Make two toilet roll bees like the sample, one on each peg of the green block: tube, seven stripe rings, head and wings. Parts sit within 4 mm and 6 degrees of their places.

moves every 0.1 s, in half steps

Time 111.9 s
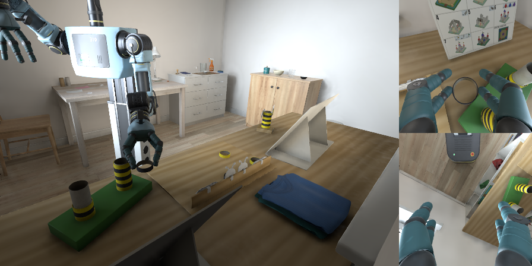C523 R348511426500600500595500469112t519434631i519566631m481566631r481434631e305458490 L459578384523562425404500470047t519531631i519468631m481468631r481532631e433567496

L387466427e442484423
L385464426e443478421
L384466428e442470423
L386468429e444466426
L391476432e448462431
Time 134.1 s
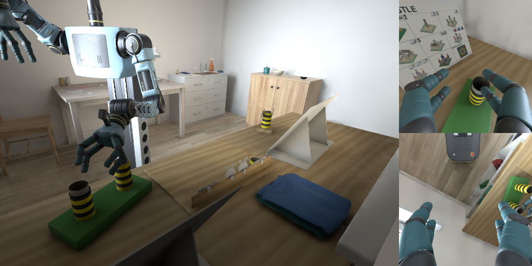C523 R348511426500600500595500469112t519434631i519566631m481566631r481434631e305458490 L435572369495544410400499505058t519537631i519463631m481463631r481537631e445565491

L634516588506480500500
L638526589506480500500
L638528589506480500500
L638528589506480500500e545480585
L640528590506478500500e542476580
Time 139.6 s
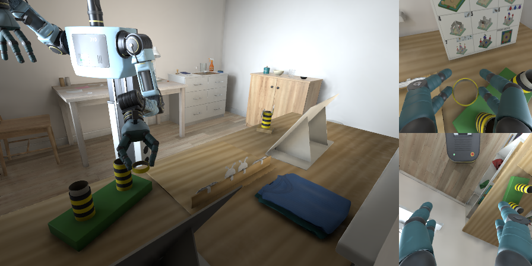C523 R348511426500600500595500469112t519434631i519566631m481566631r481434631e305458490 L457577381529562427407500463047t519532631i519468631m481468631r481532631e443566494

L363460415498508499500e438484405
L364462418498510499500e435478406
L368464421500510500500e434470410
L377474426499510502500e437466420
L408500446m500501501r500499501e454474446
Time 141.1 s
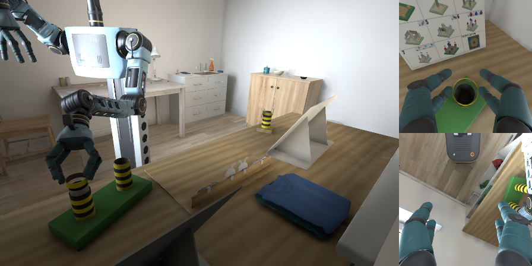C523 R348511426500600500595500469112t519434631i519566631m481566631r481434631e305458490 L422574359523562425404500470047t519532631i519468631m481468631r481532631e426560472

L500514506
L499520504
L499524504
L499526502
L499522504t500504500i500496500m500497500r500504500
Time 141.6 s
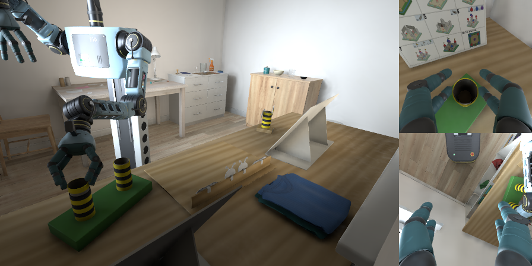C523 R348511426500600500595500469112t519434631i519566631m481566631r481434631e305458490 L422579359523562425405500470047t519532631i519468631m481468631r481532631e426560474

L499514502m500496500
Lm500496500r500504500
hold
Lr500501500
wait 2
L498474514
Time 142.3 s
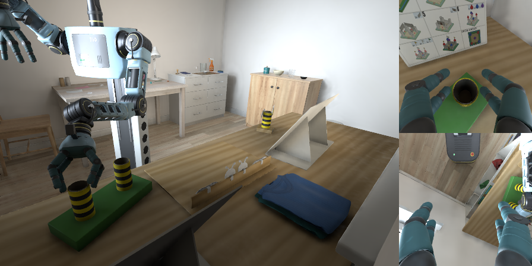C523 R348511426500600500595500469112t519434631i519566631m481566631r481434631e305458490 L422580359523562425405500470055t519536631i519465631m481464631r481536631e426560474

L495450528501502498500
L501422551503506499500
L514412569504514499500t500494500i500506500m500506500r500494500e530512526
L543426583506526500500t500488500i500512500m500512500r500488500e558516541
L571454589511538499500t500488500m500512500r500488500e586516554
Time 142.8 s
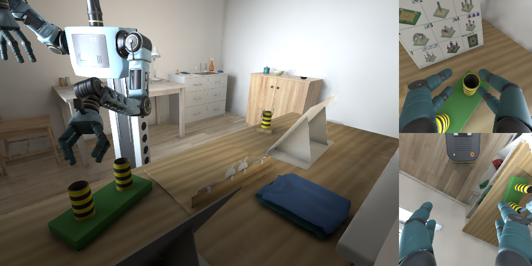C523 R347511426500600500595500469112t519434631i519566631m481566631r481434631e305458490 L425566371516563424402501480040t519528631i519472631m481471631r481529631e430563479

L593492586513546498500t500497499i500505499m500505499r500495499e601512567
L603518580514550496500t500497500i500504500m500504500r500496500e608502571
L607536573514552496500t500497499i500504499m500504499r500496499
L608544570513552498500t500493499i500509498m500508498r500491498
L611546568513552498500t500499500i500502500m500502500r500498500
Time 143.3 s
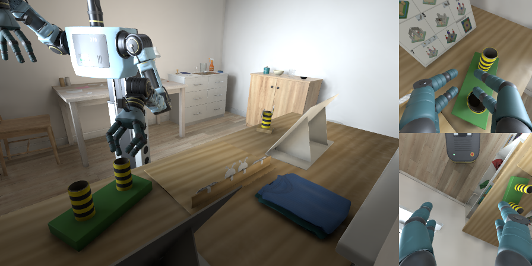C523 R348511426500600500595500469112t519434631i519566631m481566631r481434631e305458490 L446571387491571430401503516024t519521630i519480630m481479630r481520630e452563494

L611546566513552498500i500498501m500499501r500502501
L609546566513550498500
L604544562513548498500
L586536552511540499500
L565526539509532499500
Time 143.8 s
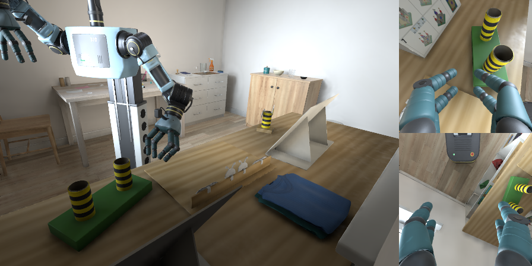C523 R348511426500600500595500469112t519434631i519566631m481566631r481434631e304458490 L468581400469576443413501549029t519523631i519477631m481478631r481523631e467557503

L538514525
hold
hold
L499498504500500500500
hold
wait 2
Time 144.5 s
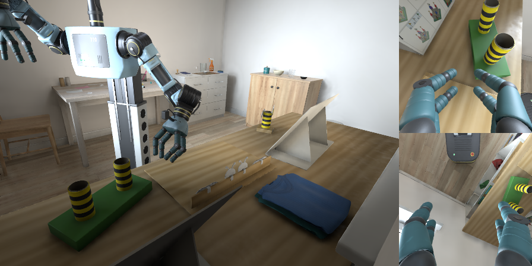C523 R348511426500600500595500469112t519434631i519566631m481566631r481434631e304458490 L471582402466577446415500553029t519523631i519477631m481478631r481523631e469555504

B502503500
B509512499
B519525498
B529537498
B534544498
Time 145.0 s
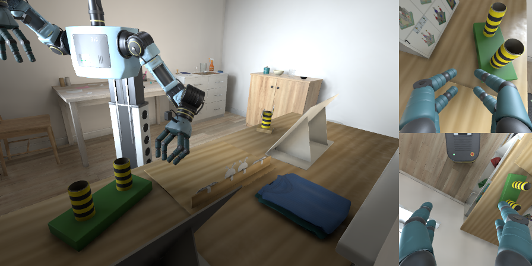C523 R352510419500600500595500468112t519434631i519566631m481566631r481434631e311458481 L476581394466577446416501554029t519523631i519477631m481478631r481523631e475555494

B536546497
B533542497
B527534498
B517522499
B507510499
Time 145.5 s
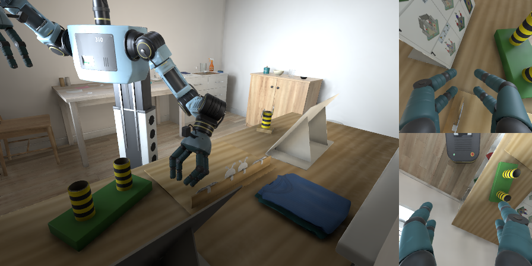C523 R366511396500600501595500467112t519434631i519566631m481566631r481434631e323457462 L489583371466578447416500554029t519523631i519477631m481478631r481523631e488555474

hold
hold
hold
hold
hold
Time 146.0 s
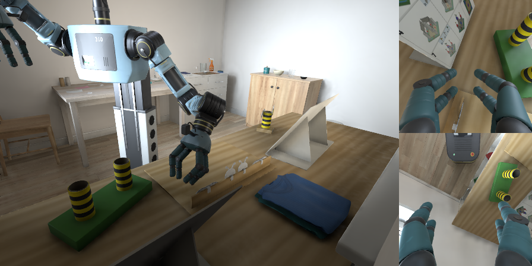C523 R366510398500600500595500467112t519434631i519566631m481566631r481434631e324458461 L489582371466577447416500554029t519523631i519477631m481478631r481523631e489555473

hold
hold
hold
hold
hold
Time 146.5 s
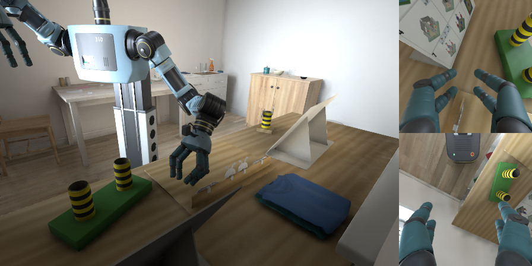C523 R366510397500600500595500467112t519434631i519566631m481566631r481434631e324458461 L489582371466577447416500554029t519523631i519477631m481478631r481523631e489555473

L501500503
L512502514501506498500
L526506529503514497500
L548514548506524495500
L561520561506532495500
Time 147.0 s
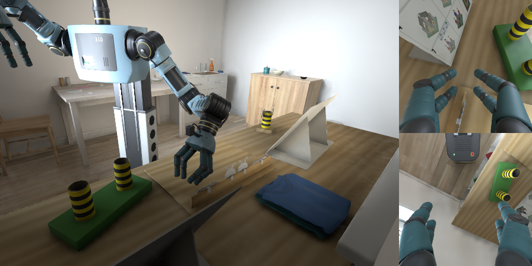C523 R366511397500600500595500467112t519434631i519566631m481566631r481434631e324458461 L493583375463579450420500560029t519523631i519477631m481478631r481523631e490554474

L570522566506536495500
L568524565506534494500
L550526549506526495500
L530530532505516497500
L512522514
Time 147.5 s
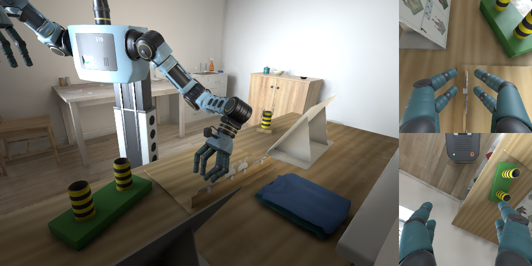C523 R366511397500600500595500467112t519434631i519566631m481566631r481434631e324458461 L505589386456581462434500576029t519523631i519477631m481478631r481523631e495550476

L503512505501502498500
L499502502
hold
hold
L499518504t500496500i500505500m500504500r500495500
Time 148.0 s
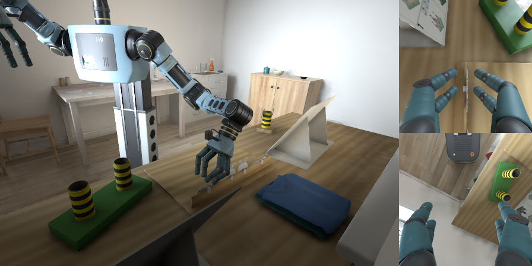C523 R366511397500600500595500467112t519434631i519566631m481566631r481434631e324458461 L505591387456582463435500576029t519522631i519477631m481478631r481523631e495550476

L497540501
L497554501m500504500
L497550501t500498500i500505499m500505499r500495499
L499534502t500501500i500501500m500500501r500499500
Lt500497500i500505499m500505499r500495499
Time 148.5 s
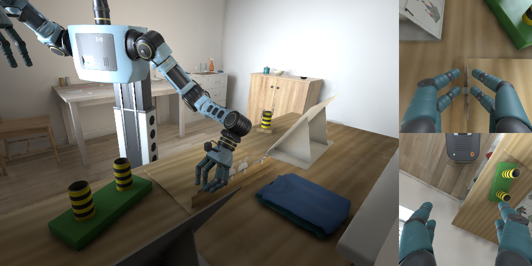C523 R366511397500600500595500467112t519434631i519566631m481566631r481434631e324458461 L505600387456582463435500576019t519519631i519483631m481482631r481517631e494551475

Lt500500501i500499500m500499500r500501500
Lt500496500i500504500m500505500r500496500
Lt500496500
Lt500495500
Lt500497499i500504499m500504499r500496499
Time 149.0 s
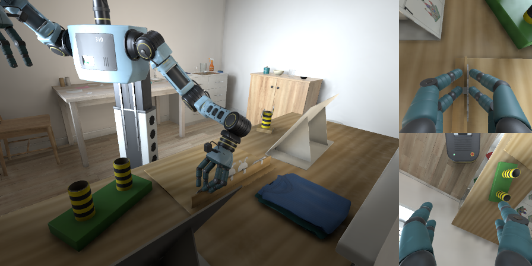C523 R366511397500600500595500467112t519434631i519566631m481566631r481434631e324458461 L505601387456582463435500576011t519514631i519487631m481487631r481513631e493551475

Lt500498500i500501500m500501500r500499500
Lt500498499i500504499m500504498r500496499
Lt500495498i500508497m500509496r500492497
Lt500493497i500511495m500513495r500488495
Lt500495498
Li500505498
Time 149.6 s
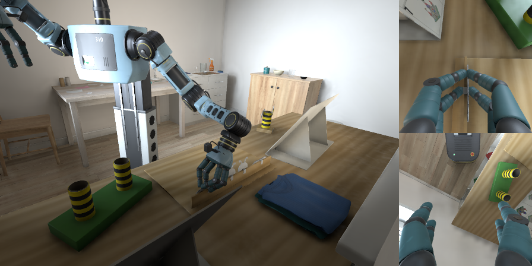C523 R366511397500600500595500467112t519434631i519566631m481566631r481434631e324458461 L505601387456582463435500576000t519508629i519495628m481489630r481512630e493551475

Lt500504502i500493503m500498501r500500501
hold
Lr500500501
hold
L497484503
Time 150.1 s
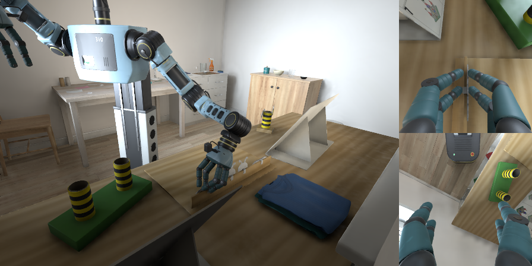C523 R366511397500600500595500467112t519434631i519566631m481566631r481434631e324458461 L505601387456582463435500576006t519511631i519489630m481487631r481513632e493551475

L497460501r500499500
L484438499500498500500
L457430491500494500500m500501500r500498499
L424438482500490500500
L395452473500486500500
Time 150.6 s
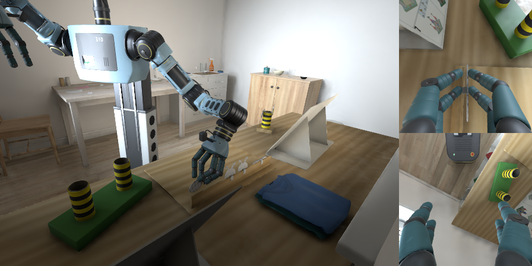C523 R366511397500600500595500467112t519434631i519566631m481566631r481434631e324458461 L500590385458582462433500574007t519512631i519488631m481487631r481512631e493551477

L379466471500484500500
L372472468499484502500
L370472468499484502500m500502499
L370468468499484502500
L370466468499484502500m500503499
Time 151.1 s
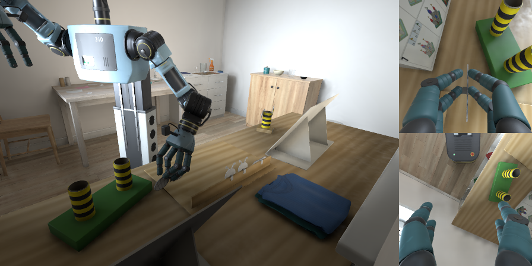C523 R366511397500600500595500467112t519434631i519566631m481566631r481434631e324458461 L474584378463583457425500566007t519512631i519488631m481487631r481512631e488556476

L372462468499484502500
L372460468497484501500
L374458469497486501500
L374456469497486501500r500498499
L375452469499488502500
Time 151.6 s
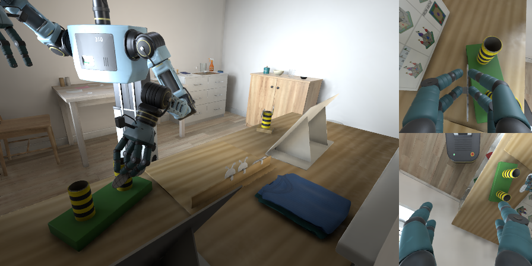C523 R366511397500600500595500467112t519434631i519566631m481566631r481434631e324458461 L447576370468582453418500557007t519512631i519488631m481488631r481513631e481559466

L375450469500488500500
L377448470500488500500
L381462471500488500500
L387490473497490501500
L410522480499492502500m500503499
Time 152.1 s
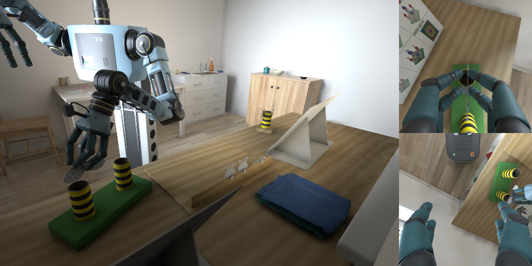C523 R366511397500600500595500467112t519434631i519566631m481566631r481434631e324458461 L422568363473583451413500549007t519512631i519488631m481488631r481512631e468560449

L443544488
L476544497
L493530502
Lr500497499
hold
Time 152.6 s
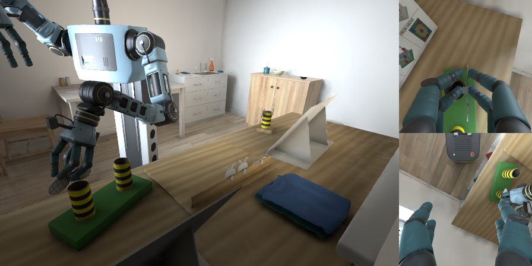C523 R366511397500600500595500467112t519434631i519566631m481566631r481434631e324458461 L415575361473582450412500547007t519512631i519488631m481488631r481512631e464561450

hold
hold
L502502501
L503508497498498499500
L503510497
L501512498
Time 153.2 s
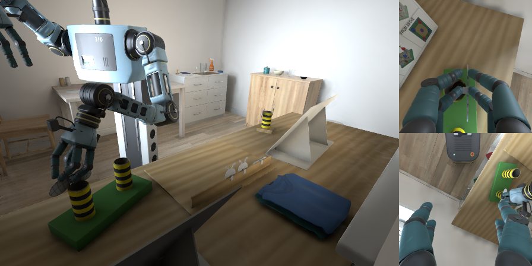C523 R366511397500600500595500467112t519434631i519566631m481566631r481434631e324458461 L415576361474582449411500546007t519512631i519488631m481488631r481512631e464561450

L499510502
L499508504
L499508504
L499508504
L501508503
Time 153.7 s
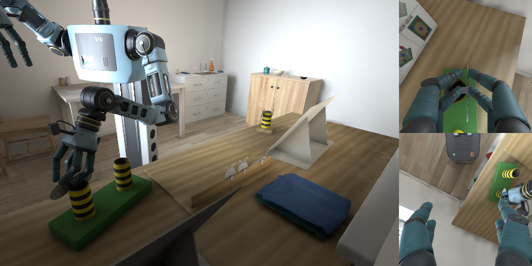C523 R366511397500600500595500467112t519434631i519566631m481566631r481434631e324458461 L415579361474582449411500546007t519512631i519488631m481488631r481512631e464562451

L502508501r500496499
L502506501
L502504501
L499502502
hold
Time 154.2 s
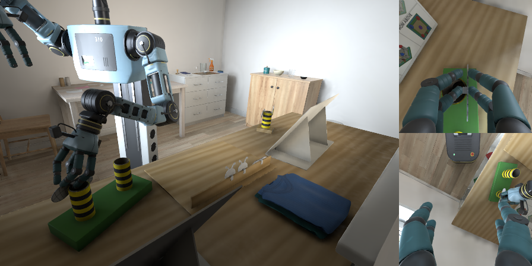C523 R366511397500600500595500467112t519434631i519566631m481566631r481434631e324458461 L416580360474582449411500546007t519512631i519488631m481488631r481512631e464562452

Lm500503499
hold
hold
Lt500506500i500494500m500497499r500503499
Lm500496499r500504499
Lm500495499r500505499
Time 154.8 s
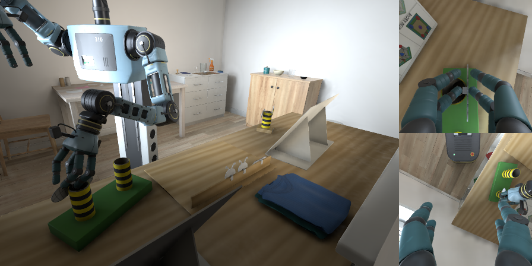C523 R366511397500600500595500467112t519434631i519566631m481566631r481434631e324458461 L416580360474582449411500546017t519517631i519484631m481485630r481514630e464562452

Lm500496500r500504500
Lm500498501
Lr500501501
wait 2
L499472502t500506500i500495500m500495500r500506500
L505448506
L534442519500502500500m500495500e526490491
